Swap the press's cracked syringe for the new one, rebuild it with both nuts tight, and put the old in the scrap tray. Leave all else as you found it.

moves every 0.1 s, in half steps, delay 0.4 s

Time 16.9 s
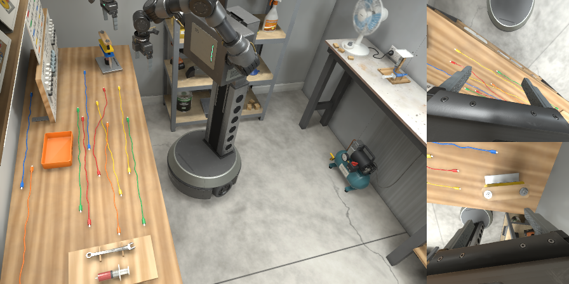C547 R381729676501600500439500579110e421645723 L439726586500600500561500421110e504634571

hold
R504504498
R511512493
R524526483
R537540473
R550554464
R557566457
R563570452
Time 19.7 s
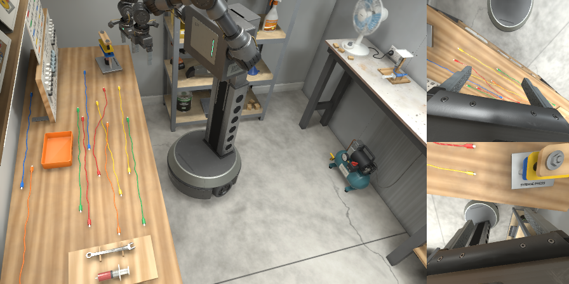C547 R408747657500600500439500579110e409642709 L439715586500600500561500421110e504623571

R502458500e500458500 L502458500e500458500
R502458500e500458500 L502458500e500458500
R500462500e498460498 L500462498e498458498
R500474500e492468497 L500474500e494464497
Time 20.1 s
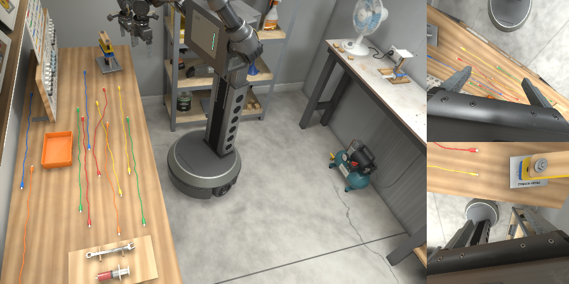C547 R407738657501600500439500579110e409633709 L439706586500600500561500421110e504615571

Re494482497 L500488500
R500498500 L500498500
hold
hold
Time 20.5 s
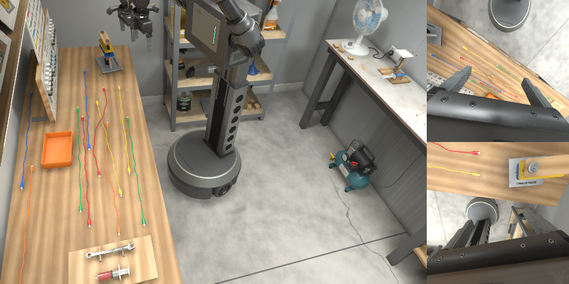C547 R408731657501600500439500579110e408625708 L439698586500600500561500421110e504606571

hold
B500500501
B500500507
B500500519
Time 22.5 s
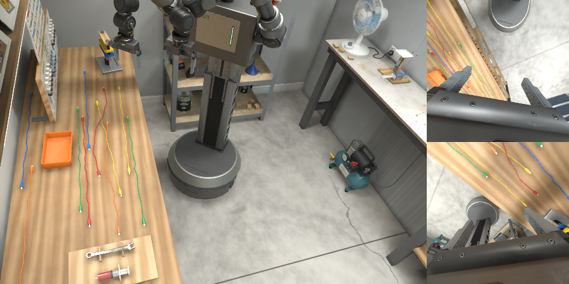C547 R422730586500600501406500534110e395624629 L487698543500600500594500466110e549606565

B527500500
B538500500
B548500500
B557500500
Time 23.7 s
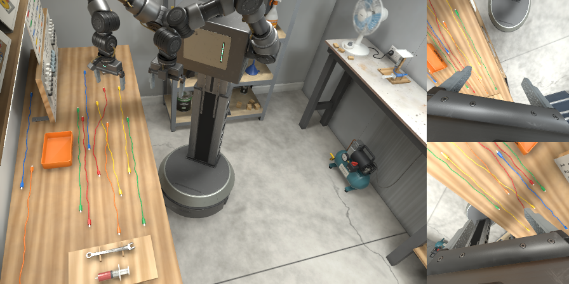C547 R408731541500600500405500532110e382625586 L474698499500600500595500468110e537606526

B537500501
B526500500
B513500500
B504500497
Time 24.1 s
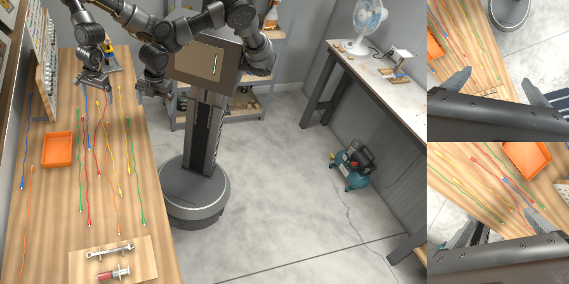C547 R400731514501600501405500532110e372625557 L466698472500600500595500468110e528606497

B500500489
B500500478
R498500502 B500500467
L494502499 B500500456
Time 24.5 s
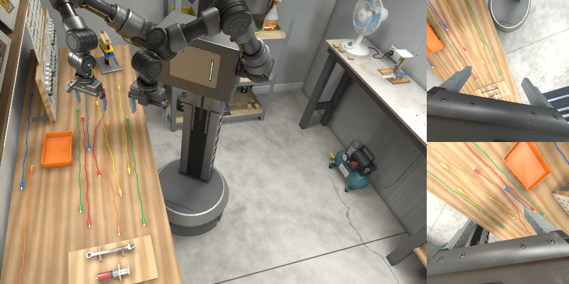C547 R398731508501600501405500532110e370625551 L464699465500600500595500468110e526606490

R496502500 B500500447
B500500438
B499500431
B499500425
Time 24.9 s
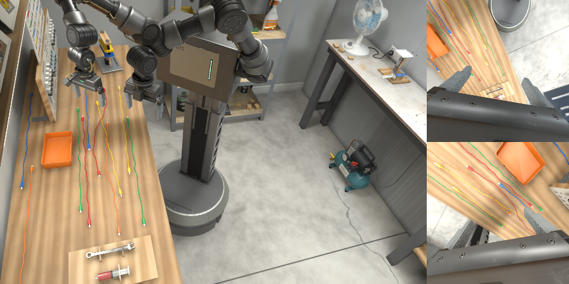C547 R394730516500600500408500538110e369625558 L457698470500600500592500462110e521606489

B500500421
R500500500 L500500500 B500500417
B500500415
R500500502 B500500417
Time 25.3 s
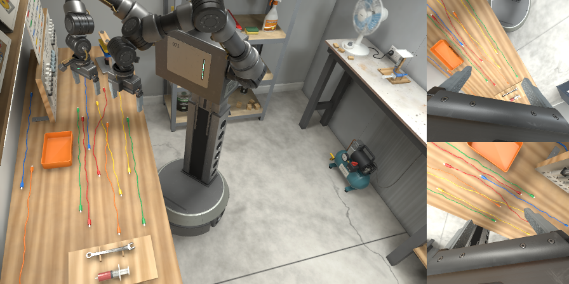C547 R385730542501600500418500557110e370625591 L437698484500600500583500444110e503606489

B500500418
L502498502 B500500421
B500500425
B500500431
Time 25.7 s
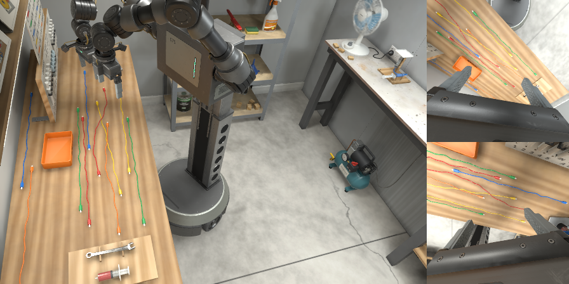C547 R382731573501600500433500575110e379625624 L418698504500600500567500425110e484606494

B500500439
B500500448
R500498496 L502500496 B500500457
B500500468
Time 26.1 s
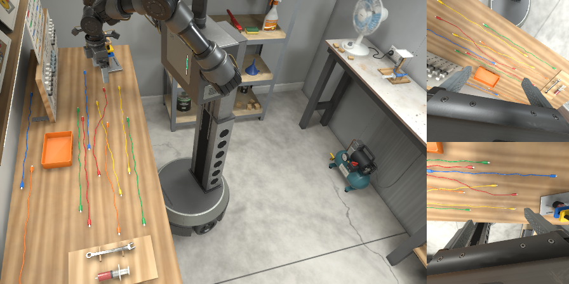C547 R385731601501600500451500587110e393625651 L406698526500600500549500413110e468606502

B500500478
B500500490
R500500496 L502500496
hold
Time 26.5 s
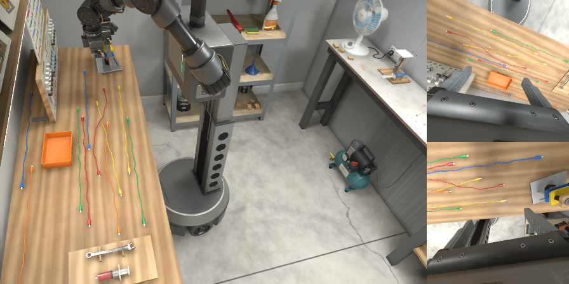C547 R390730617501600500463500593110e404625666 L401698539500600500537500407110e459606508

hold
hold
hold
R491500507493500505460 L503504492502496502460
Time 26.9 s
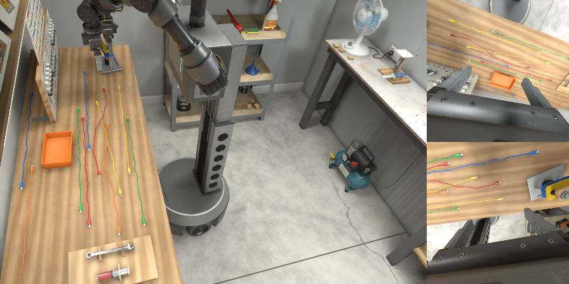C547 R391730619501600500464500593110e406625667 L401698541500600500536500407110e458606508

R477498513485498512460 L507512475508492501460
R462496523476496521460 L512522452514484502460
R453494528471496530460 L518532433521476504460
R446494533470496536470 L522540417525470505460
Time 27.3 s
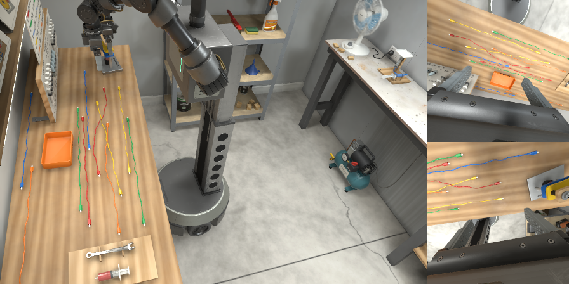C547 R390730619499600498464501593110e407625669 L401698540500600500537501407110e458606507

R446492533473498540500 L525544410529466505469e514532345
R444490535475500543500 L525544404529464505500e520550332
R444490535479500545500 L524544402529462503500e527572325
R444490535483502542500 L523542405524462501500e535586337
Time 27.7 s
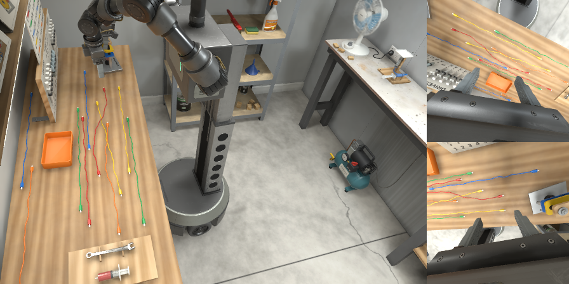C547 R382730623485597482461511591062e413633684 L404704530497599511548511413070e458606493

R445492531487504542500e540722533 L521542407524462499500e547584357
R446492533489506544500e539706507 L521542409522462499500e559588372
R445492543491510545500e554662496 L523544405524458499500e572590382
R447488547496514547500e562624493 L524546400524456497500e584600391
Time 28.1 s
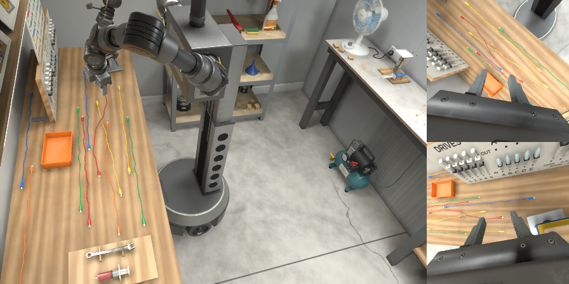C547 R371728631458584465456515589054e427660707 L409713511488595529568529432046e463616460

R449486544500514546500e556612483 L526544398524456497500e590594409
R463492525508500535500e536584480 L526546398522456495500e592590424
R476500501517482524500 L522546399519454494500e591586439
R494506470529458511500 L518546399519452492500
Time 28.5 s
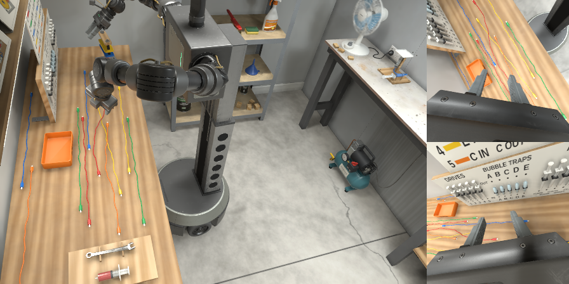C547 R358726639431561461457508590054e439706710 L414723489477588541585539465046e480640427

R509512444538438501500 L522546399519452492500
R517512438540432497500 L523542405517454492500
R519512441538434497500 L521542409515456492500e572554481
R518510449534444498500e453354514 L517534421513462492500
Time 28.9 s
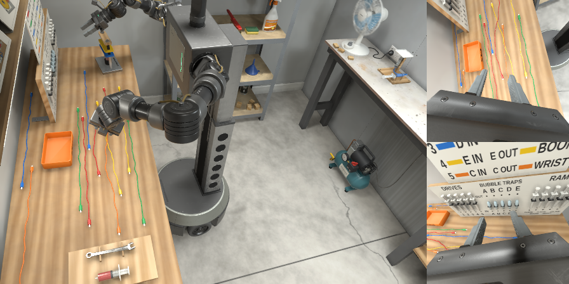C547 R353726639426552458446490583054e442716708 L419732468466583545593538500046e499657413

R514508468526458499500e465318508 L513526440509472495500
R510508481520468498500e473306491 L511520454505478495500
R510508481516470498500e469354476 L509518461503480496500
R509508475516470500500e461400464 L509518461505482495500
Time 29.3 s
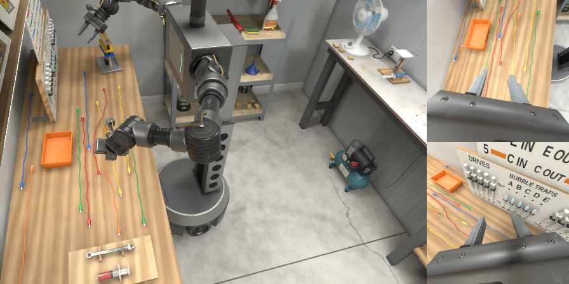C547 R356728627449566445415472546054e432693710 L424741449457580543589531533046e514668410

R509506473518468500500 L509520455505480495500
R513510460528452501500 L514530432509468491500
R518514447538436501500 L521540407511454489500
R521516439544428501500 L525548392512448486500
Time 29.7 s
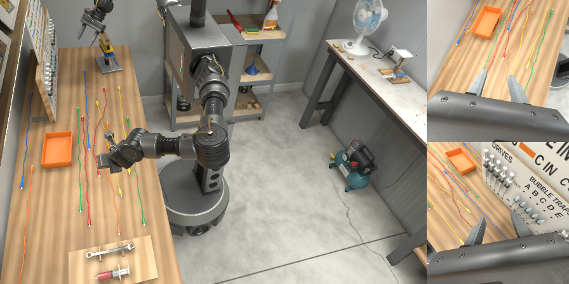C547 R358729623460573444408469525054e427666708 L426744442454579540585527545046e518670409

R521514439546428500500 L527550390510448487500
R519514441548430500500 L527550392510448487500
R520516445550430500500e432448351 L528548394508448485500
R518516447550436500500e437478361 L528548394506448483500
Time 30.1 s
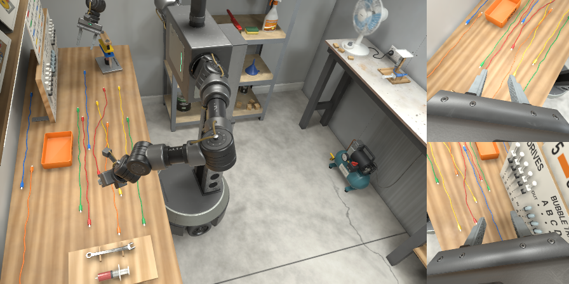C547 R361732615479584451407466483054e415647695 L429751426450580533572518567046e523674409

R514512452546444500500e446500373 L528548394506448483500
R510508463536456500500e455518409 L527548392504446483500
R505506475524472499500e466534454 L529550392502448484500
Re480526484 L529546394500448482500
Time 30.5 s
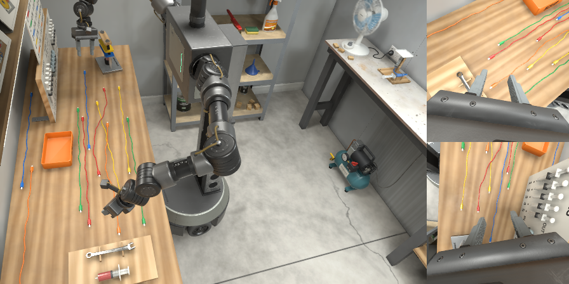C547 R366736602498598481434485427054e397630658 L436762401449584518540504592046e526678409

L530546398500448482500
R500498504 L527540406500452484500
R502500500500500500500 L524538417498458484500
L517528440499470488500
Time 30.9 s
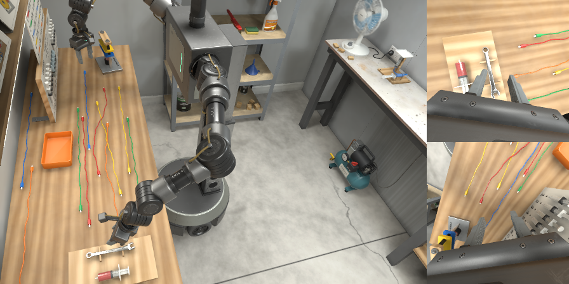C547 R367737596500600500452500412054e390635645 L443773379455589503503498600046e520680409

L510518463499482492500
L504508483
hold
L500498502498500500500
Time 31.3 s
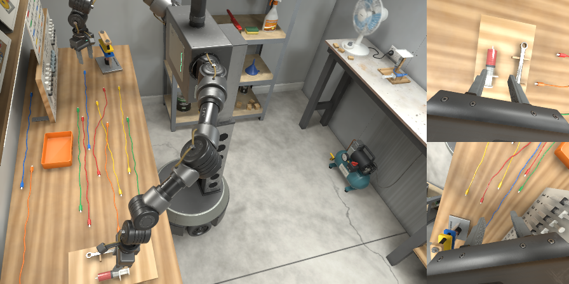C547 R367737596500600500452500412054e390635645 L448780362466594492474499597046e509685410

hold
hold
hold
hold
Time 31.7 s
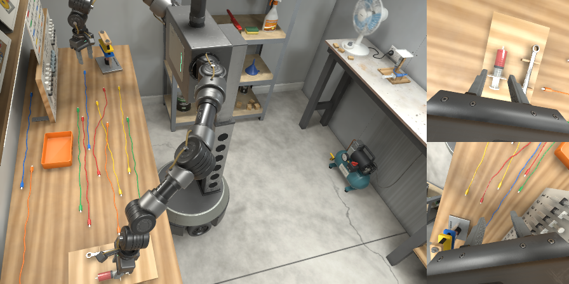C547 R367737596500600500452500412054e390635645 L448781360467594490471500596046e507686410

hold
hold
hold
L498502502
L496510500
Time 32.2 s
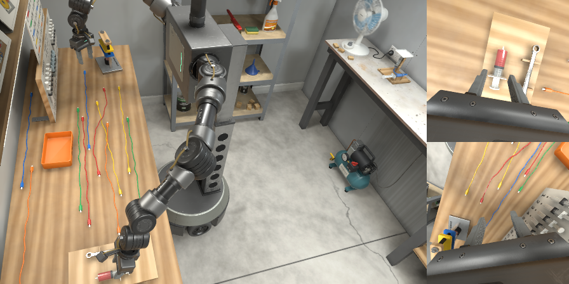C547 R367737596500600500452500412054e390635645 L448781360467594490471500596046e507686410

L492518501
L488530499
L484536498
L486538498
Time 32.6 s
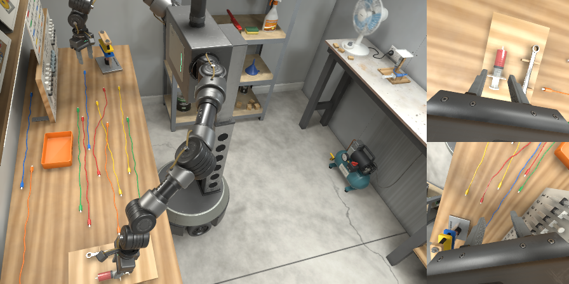C547 R367737596500600500452500412054e390635645 L448782360467594490471500596046e507686410

L488536497
L492530497
L492522499
L496512498
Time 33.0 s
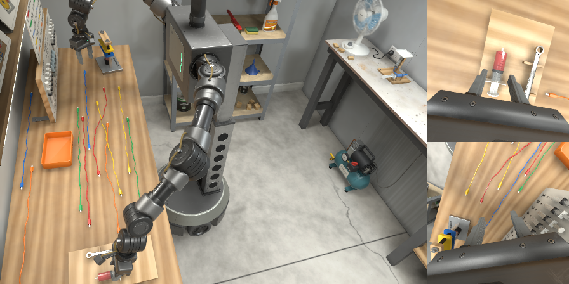C547 R367737596500600500452500412054e390635645 L445789360467594490471500596046e501691411

L498506500
hold
L500500500
L500500500500500500474
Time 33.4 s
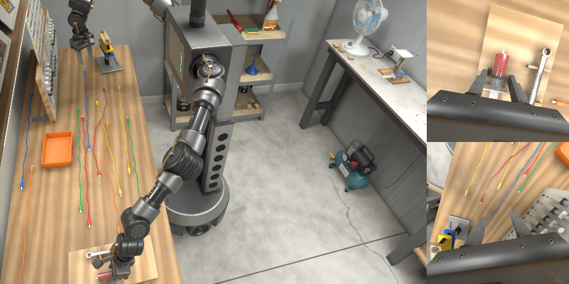C547 R367737596500600500452500412054e390635645 L443794359467594490471500596046e497696413

hold
hold
hold
hold
hold
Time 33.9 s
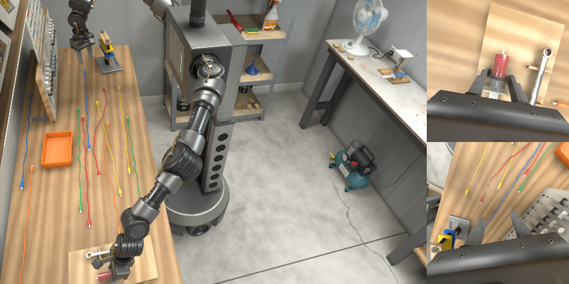C547 R367737596500600500452500412054e390635645 L443794359467594490471500596042e497696413

L500500500500500500491
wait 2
R505496509495500505500 L500488500
R511492521485500508500 L500472502
R523484540470500516500 L501452508
R535478556458500521500 L498442520502502500500
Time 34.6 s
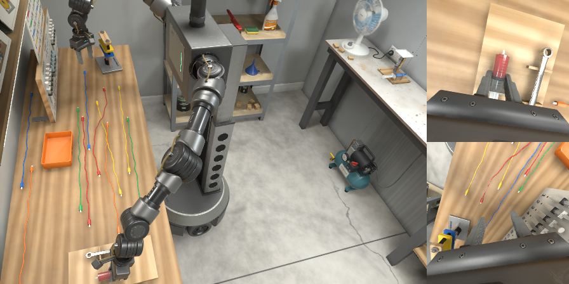C547 R367737596500600500452500412054e390635645 L443794359467594490471500596027e497696413

R540474566451500526500 L493448545504506500500
R540474566451500526500 L488464566506508499500
R537474556454500524500 L487480572508508499500
R534476546460500521500 L486486570508508499500
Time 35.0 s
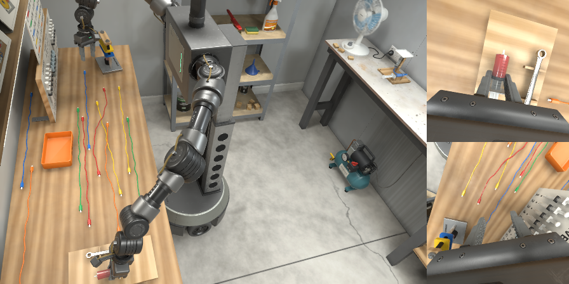C547 R371734603490598481453479414054e398638668 L443787360467594491471499596027e501690411

R529478541464500518500 L486488568508510499500
R529480539464500516500e617706567 L485488572508510499500
R531478541460498517500e623706536 L483484579508512499500
R534478546458498515500e628680509 L484482585508512497500
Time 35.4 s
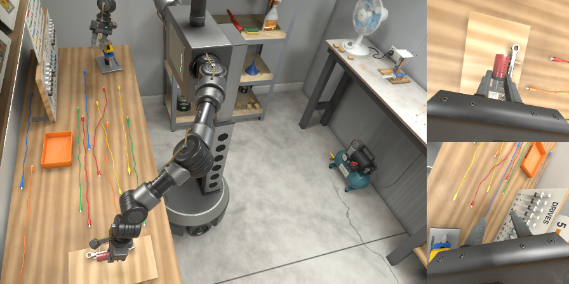C547 R379728615475583451460445427054e422663704 L440781374467595497476495597027e507684410

R530480531455494511500e614644490 L485482592506514497500
R525482505450488506500 L482482603506516497500
R510490469453480494500 L479482607506518497500
R497500438462474482500 L477480608506520497500
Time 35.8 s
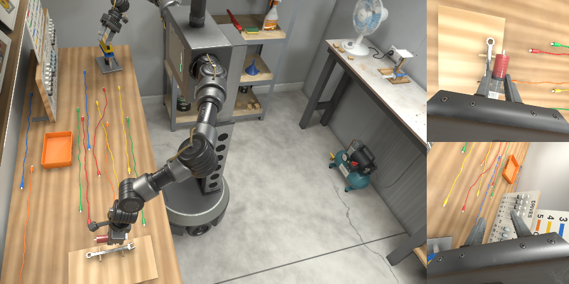C547 R385724623466562429469422446054e447703714 L437778390468595504484491598027e509682409

R484508415471472477500 L477480610504520498500e478486501
R479512410479472476500 L476480606504520500500e472488505
R482512416485474476500 L482482599502518500500e468488506
R485512423487476477500 L485484590500518500500
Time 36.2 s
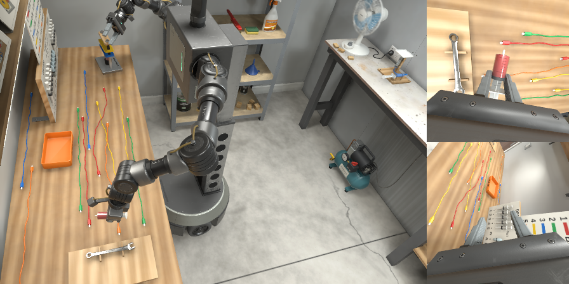C547 R389721620475539411472409468054e457718711 L434774409470595510494488599027e509680409

R483512429489478479500 L484484587500518500500
R480516432498480480500 L484486585500518500500
R476518432508482481500 L482488589498518502500
R473522443524486483500 L481488595496520502500
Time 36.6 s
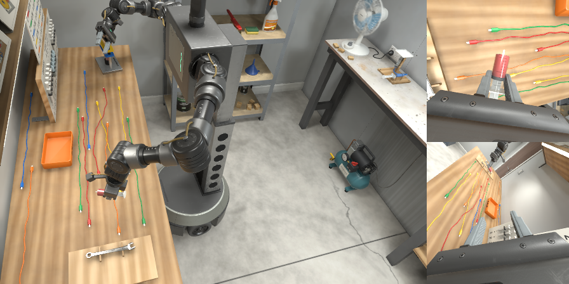C547 R385724600502527404461411475054e435713706 L428770432473595515509487599027e502677410

R471524461545492491500 L480488601496522502500e432490522
R472524483558498499500e407444445 L481488607497522504500e425486527
R474522503565502504500e416418456 L479490611497524506500
R478520517565506506500e427404460 L479490611497524506500
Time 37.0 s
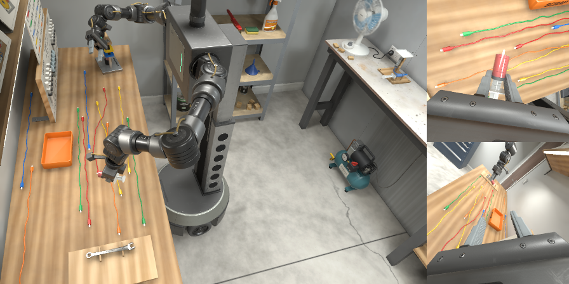C547 R380728587518530406454418465054e416718692 L424767451474595517523489597027e492676413

R479516525566506510500e432400456 L477494614495526507500
R479514527564506510500e439402449 L478496603495524507500
R479512525562506511500e445388444 L483498591495520507500
R481510524562506511500e452370437 L485498572497516506500
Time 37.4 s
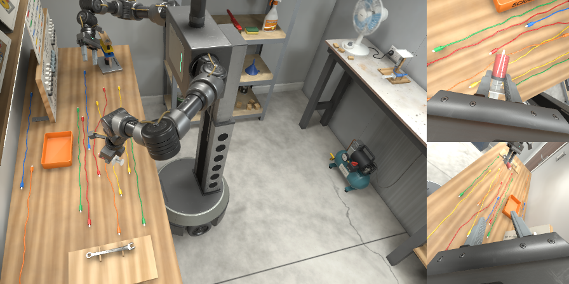C547 R375733585517567428454440434054e399704682 L420765473474595518539493592027e476674419

R483510526562506513500e459364424 L490500552499512506500
R483506528560506511500e467370413 L496500531
R485504526552506510500e478392414 L499500512500504502500
R488502520539506507500e485426429
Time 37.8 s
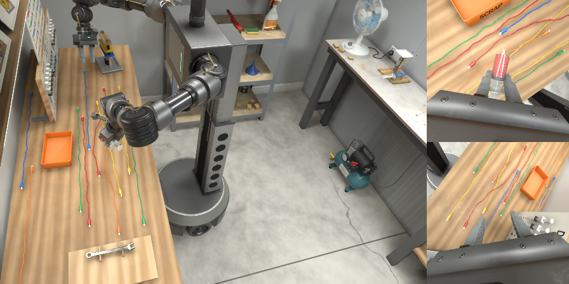C547 R371736590509592462455470416054e388681671 L415765492472594518552499585027e460674429

R495502511521502504500e493464461 L500498500500500500500
hold
R500500504
hold
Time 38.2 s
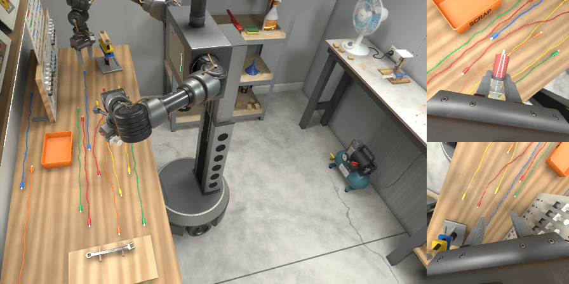C547 R368737595501600495453496412054e384663658 L415765496471594519555500583027e457674431

hold
hold
L502500496
R502500498 L502500498
